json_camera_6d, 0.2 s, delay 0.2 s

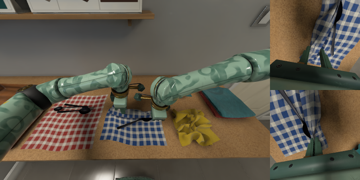R 91 119 448, -1 57 82, 2 -82 57, 2. L -58 93 457, -1 68 73, -1 73 -68, 32. Base. Head 0 46. Camera 1265, 0 -70 -72
{"right": {"position": [0.091, 0.119, 0.448], "rotation": [-1.000, -0.022, -0.003, 0.016, -0.821, 0.570], "gripper": 0.002}, "left": {"position": [-0.058, 0.093, 0.457], "rotation": [1.000, 0.013, -0.003, -0.012, 0.733, -0.680], "gripper": 0.032}, "base": [0.000, 0.000, 0.000], "head": [0.001, 0.799]}

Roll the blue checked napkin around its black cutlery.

{"right": {"position": [0.091, 0.131, 0.436], "rotation": [-1.000, -0.015, -0.001, 0.013, -0.898, 0.439], "gripper": 0.003}, "left": {"position": [-0.062, 0.096, 0.447], "rotation": [1.000, 0.013, -0.002, -0.012, 0.796, -0.606], "gripper": 0.032}, "base": [0.000, 0.000, 0.000], "head": [0.001, 0.798]}
